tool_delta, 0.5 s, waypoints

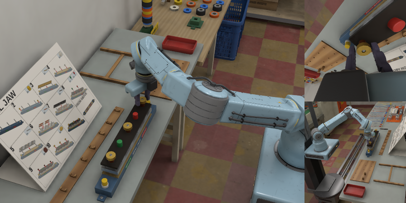R -25 892 1042, 0 100 0, -74 0 -68, 34. Base. Camera 1003, 0 66 75, 100 0 0

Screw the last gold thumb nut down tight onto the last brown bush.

R484509499500500374500 B500500500
